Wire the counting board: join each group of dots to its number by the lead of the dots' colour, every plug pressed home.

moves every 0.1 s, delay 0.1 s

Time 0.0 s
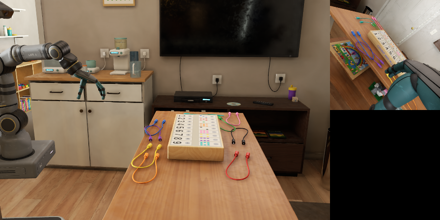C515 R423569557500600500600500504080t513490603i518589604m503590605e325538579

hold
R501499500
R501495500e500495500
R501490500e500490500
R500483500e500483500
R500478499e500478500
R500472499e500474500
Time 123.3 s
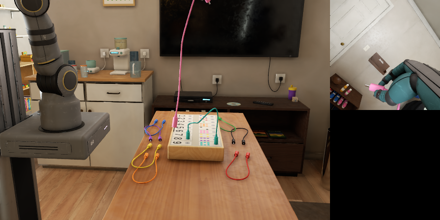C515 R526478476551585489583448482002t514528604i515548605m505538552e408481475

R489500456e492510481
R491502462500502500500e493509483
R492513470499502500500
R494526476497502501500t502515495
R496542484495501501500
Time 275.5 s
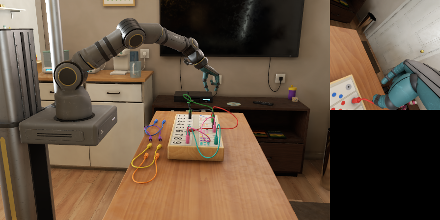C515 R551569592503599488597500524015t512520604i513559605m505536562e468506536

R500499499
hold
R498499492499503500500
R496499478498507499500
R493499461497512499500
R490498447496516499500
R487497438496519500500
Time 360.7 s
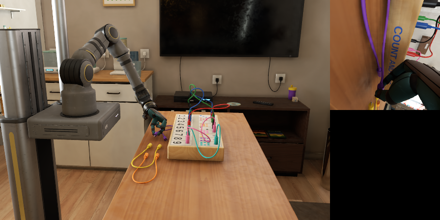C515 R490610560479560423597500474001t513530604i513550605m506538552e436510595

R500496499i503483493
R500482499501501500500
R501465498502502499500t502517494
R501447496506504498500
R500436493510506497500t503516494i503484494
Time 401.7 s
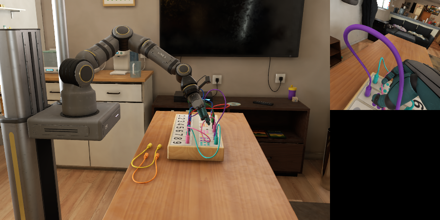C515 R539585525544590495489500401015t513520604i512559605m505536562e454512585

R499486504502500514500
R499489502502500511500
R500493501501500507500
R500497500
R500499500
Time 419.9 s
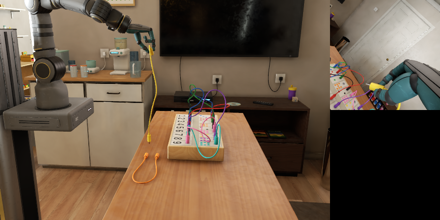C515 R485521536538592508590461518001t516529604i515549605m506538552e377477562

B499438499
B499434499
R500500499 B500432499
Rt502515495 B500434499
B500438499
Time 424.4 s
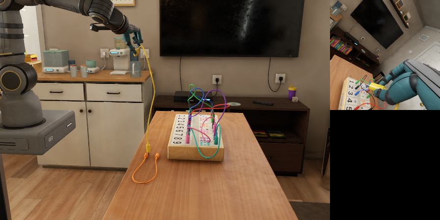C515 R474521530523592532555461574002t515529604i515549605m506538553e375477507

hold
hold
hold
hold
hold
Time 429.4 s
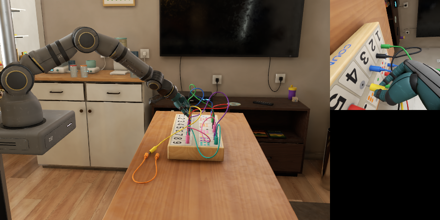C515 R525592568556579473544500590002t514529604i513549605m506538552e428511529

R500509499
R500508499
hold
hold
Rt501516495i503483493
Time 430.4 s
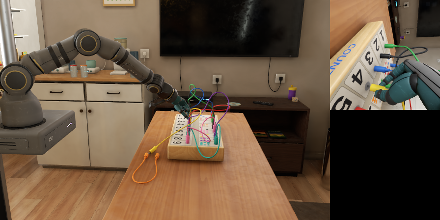C515 R525595568556579473544500590001t513529604i513548605m506538553e430513528

R498503499
R498504499
R498505499
R499507498
R498509498
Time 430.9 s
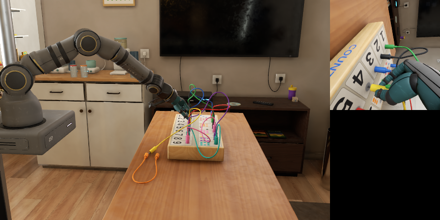C515 R524595568556578473544500590001t513530604i514549605m506538553e430514528

R499510498
R499511498
R500511497
R500512497
R500511497t506525488
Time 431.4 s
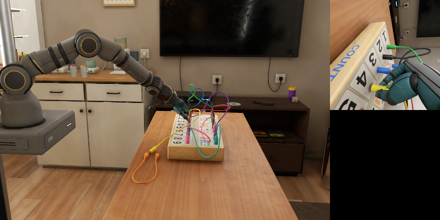C515 R524597568556578473544499590001t511530604i514549605m506538553e431515527

hold
R500507498
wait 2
R500505498t504514495i502485494
R500503498t500501500i500500501
R500501497t500499500i500501500
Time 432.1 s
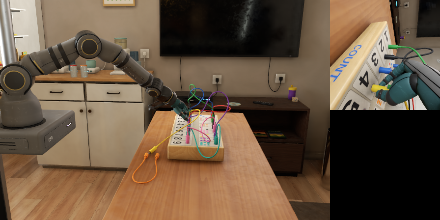C515 R524598568556578473544499590001t511530604i513549605m506538553e431515526

R501500498t500499500i500501500
R501497498t500498500i500501499
R499495499t500497500i500502499
R495488501t501491500i500508499m500499503
R490481504501500502500t502492500i500508499m500498504
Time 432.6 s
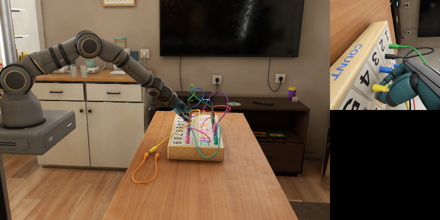C515 R524598568556579473544500590005t510527604i513552606m506538553e431515527

R490476504503500507500t502495500i500505500m500499506
R493475503506500513500m500500505e483487524
R498475500509500518500m500501505e487496524
R501474500511500520500
R502474499511500521500
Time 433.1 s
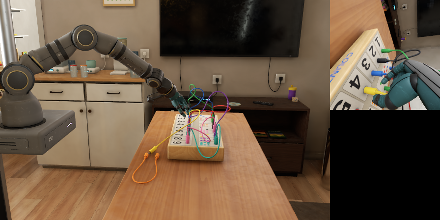C515 R521590569547585477544500590015t512520604i513559605m506536560e426510532

R503475498510500521500
R503472497509500520500
R502469497509500518500
R502466497508500516500
R501466497507500513500
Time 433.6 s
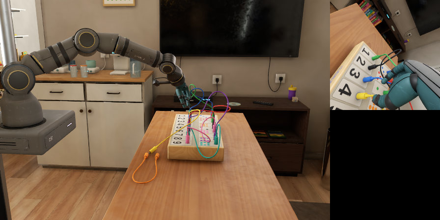C515 R521580570521597490544500590016t512520604i513559605m506537562e428515533

R501475497504500509500
R500486498
R500495498501500502500
hold
hold
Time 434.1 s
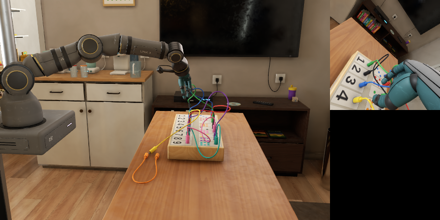C515 R521571569509599495544500590016t512520604i513559605m506537562e432520530

hold
hold
hold
R499499499
hold
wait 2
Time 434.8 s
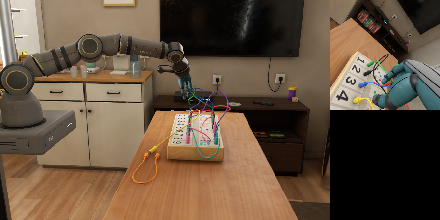C515 R521571569509600496544500590016t512520604i513559605m506537562e432519530

R500499499
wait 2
R498496496500505499500
R495494492499510498500
R492491488498516497500
R490491486498520497500
R489493484497522497500
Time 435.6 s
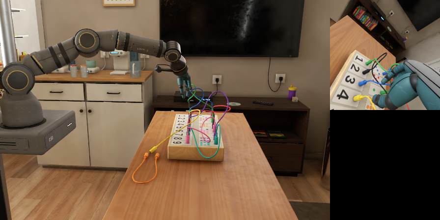C515 R520570567510599494553500585016t512520604i513559605m506537562e426510532

R489495484497524497500
R489497483497524497500
R489498483497524497500
R489499483496524497500
R489500483496524498500
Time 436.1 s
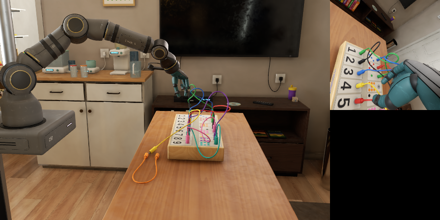C515 R516568561511599487576500566016t512520604i513559605m506537562e418502535

R489500483496524498500e478499526
R490499483496524498500e479503528
R490499484495524498500
R490499484495524499500
R490499484495524499500
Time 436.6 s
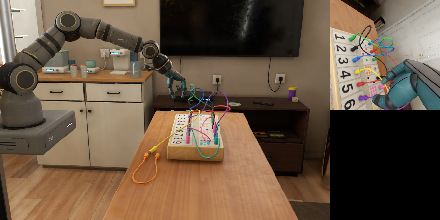C515 R512568554509597479593500537016t512520604i513559605m506537562e410500545

R490500483495524499500
R491499483495524499500
R491499483495524499500
R491499483495524500500
R491500484495524500500
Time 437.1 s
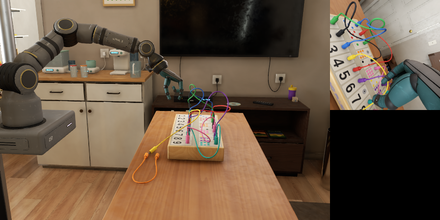C515 R508568548501596471600500505016t512520604i513559605m506537562e404506555

R491500483495524501500
R491500483495524501500
R491500483496524501500
R490501483496524501500
R491506483496524502500
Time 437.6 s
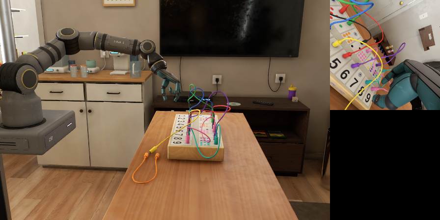C515 R504568541490594466596500472016t512520604i513559605m506537562e404515560

R491512482495524502500
R491524482496524503500
R491535482496524503500e517533500
R491544482497524503500
R491550482497523503500
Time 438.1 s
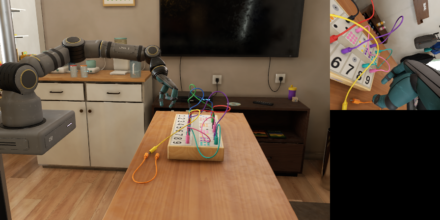C515 R500574535477591467582500442016t512520604i513559605m506537562e409524561

R491551483497521503500
R490550483497519503500
R489546484498515502500
R488540486499510501500
R488533488500505501500
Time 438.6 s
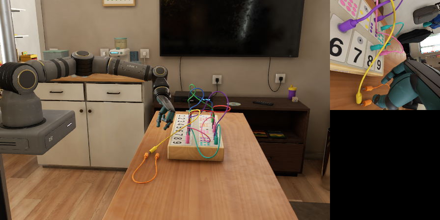C515 R496594528464589471562500422016t512520604i513559605m506537562e417537558

R490526491
R493517494
hold
hold
hold
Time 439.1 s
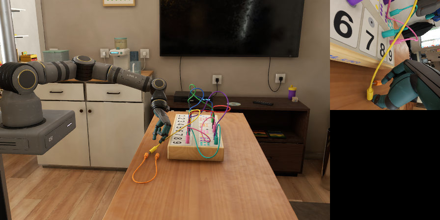C515 R492604525462588473558500419016t512520604i513559605m506537562e416541559

hold
R498506497
R495512495
R493518494500499500500
R492518494
R493516494
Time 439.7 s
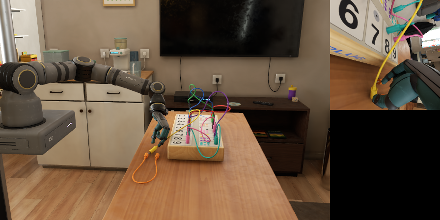C515 R490608524462588473559500419016t512520604i513559605m506537562e416542560

R495512495
R497507497e497507502
hold
hold
R500500499
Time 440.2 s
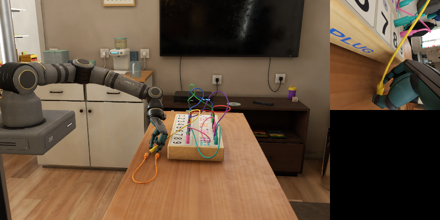C515 R489612523462588472559500419016t512520604i513559605m506537562e414544561

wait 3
Rt500502500i499498500
Rt500504500i499496500
Ri500495500
Rt500504500i500495500
Rt500503500i500495500
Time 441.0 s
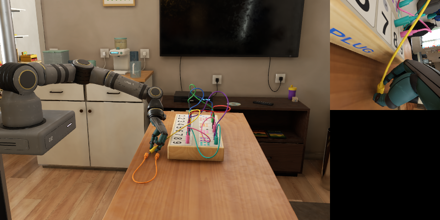C515 R489612523462588472559500419010t512523604i513555605m506537562e414544561

Rt500503500i500495500
Rt500503500i501495500
Rt500503500i501495500
Rt500504500
Rt501505499i501493498
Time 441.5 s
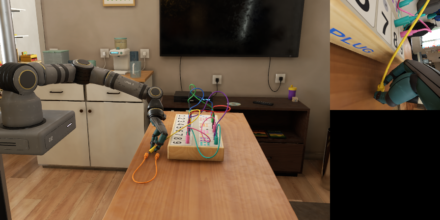C515 R489612523462588472559500419004t513526604i513550606m506537562e414544561

Rt501512496i502487495m500500498
Rt502518493i503482491m500500497
Ri503483492
Rt502519493i502482492m500500497
Rt503518493
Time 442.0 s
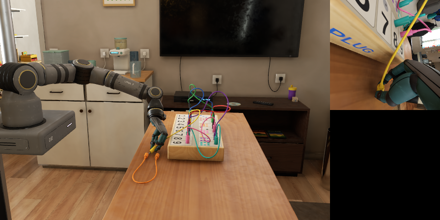C515 R489612523462588472559500419001t511529604i517547605m506537559e414544561

Rt505517494m500500497
hold
hold
R500499499t506518494m500500498
R500497499
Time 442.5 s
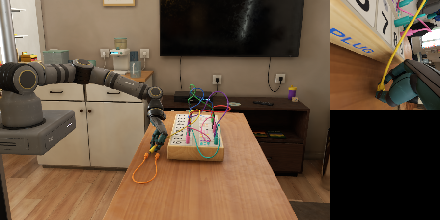C515 R489612523462588472559500419001t511529604i516548605m506537556e414544561

R500494499
R500489499t507518493m500501498
R500485499
R500487499
hold
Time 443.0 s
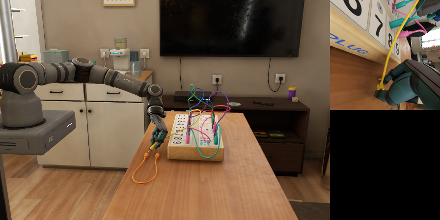C515 R489609523462589472559500420002t514528604i516548605m506538553e414543561

hold
hold
hold
hold
hold
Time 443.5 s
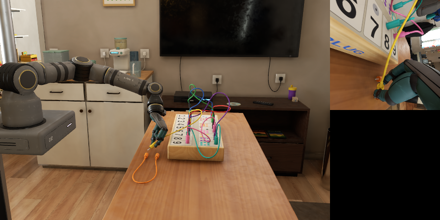C515 R489607523462588472559500419002t515529604i516548606m506538553e414542561

R500485499t502517493
R501471498501500499500
R505454496503501496500t502516494i501483493
R510448494506501492500t503516494
R517450491509502488500
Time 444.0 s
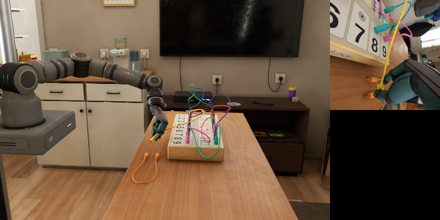C515 R489599523464590474559500419002t515528604i517548606m506538553e413538562

R521456489511502484500i499482492
R524463487513503482500e500476494
R526468487513503480500e501478493
R527472488513503480500e503481492
R530476489513503480500e505484490
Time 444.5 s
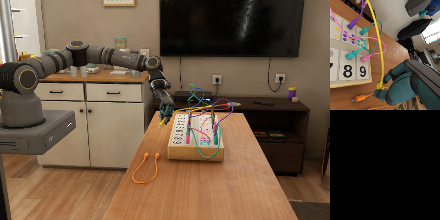C515 R499583519485598490556500417002t515528604i517548606m506538553e413526560

R533482492513504480500
R537488494513504480500
R540494497512504479500
R542498498512504479500
R543500499512505479500
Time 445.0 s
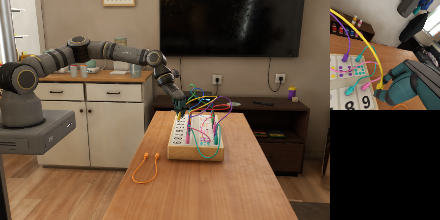C515 R514577517512599507552500415002t515528604i517548606m506538553e416522555

R543501500512505479500t504515494
R544502503512505479500
R544502507511505479500
R545502517510505480500
R544505527509505481500
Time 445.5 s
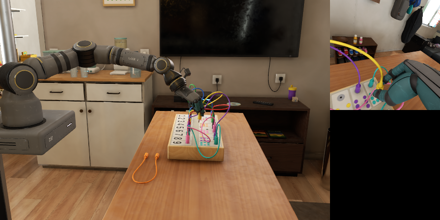C515 R534577520542588521545500411002t516528604i517548606m506538553e424527549

R539512533507504485500
R531520532506504488500
R519529524
R510533514
R504531506t498516495i499484493
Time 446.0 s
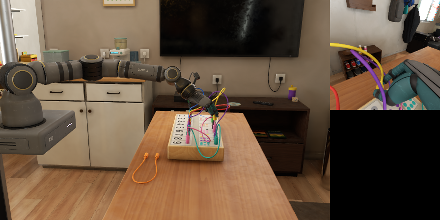C515 R546583531556579525540500409002t516528604i517548606m506538553e429538545

R501526501
R500517499
hold
hold
hold
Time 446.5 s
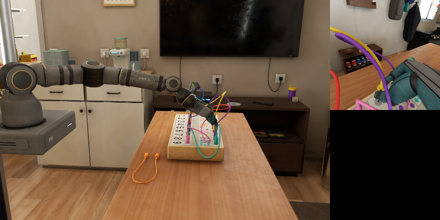C515 R546591531556579525540500409002t512528604i513548605m506538553e430544543

hold
R501501500499500502500
R502502501499500503500
R502504500499500503500
R501504499499500502500
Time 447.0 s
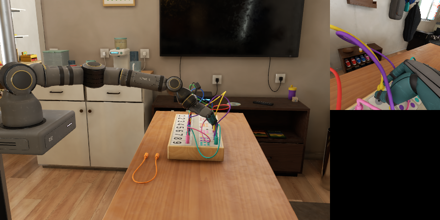C515 R547592532555580524541500409002t512528604i513548605m506538553e430545542

R500504499
R499505499
R499506499
R500507499
R500505499
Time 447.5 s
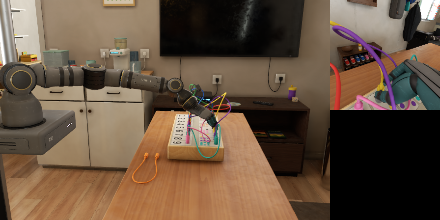C515 R547594532554581524541500409002t512528604i514548605m506538553e431546541

hold
hold
hold
R500504499t504523490i504477488
R500506499t505527488i505474486
R500509499i505473486
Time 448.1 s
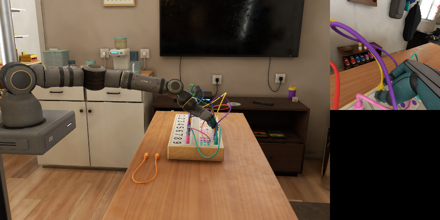C515 R547595532554581524541500409002t512528604i514547605m506538553e431547540

R500510499
R500510499
R499510500
R499511500
R499512501t502528487i505473485
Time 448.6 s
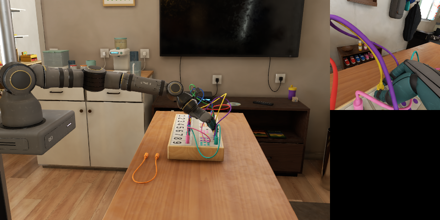C515 R547597532554580524541500409002t514528604i514547605m506538553e431548540

hold
R500508501
hold
hold
hold
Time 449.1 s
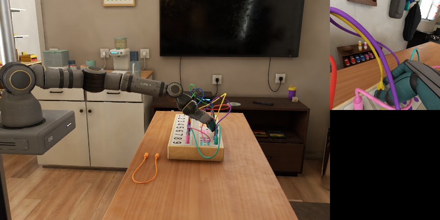C515 R547598532555580524540499409001t514528604i514547605m506538553e432549540

R500505501
R500503501t501519492i503481491m500500502
R500501501t500504498i500498498m500499505
R500500501t500492500i499510500m500497507
R500499500t499491501i498512500m499499507
R499495499t499490501i499511500
R494487496t500495501i500505500m500501503
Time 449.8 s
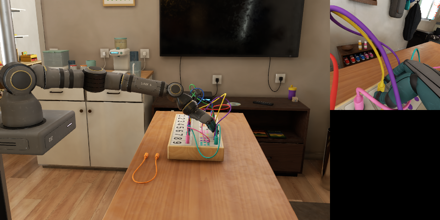C515 R547598532554581524541500409012t513522604i513557605m505536560e431548540

R488478495t500499500i500501500e487484523
R482468493499500502500i500499500
R480461495498500504500
R484459500497500508500
R490462506496500510500
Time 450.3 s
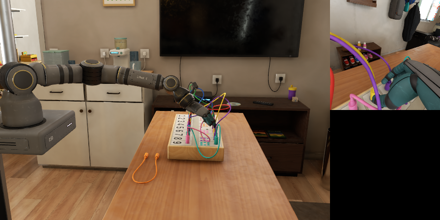C515 R542589530553582523541500409016t513519605i513560605m506537562e427542547

R495468508496500511500
R497474508496500510500
R498483504
hold
R500496500
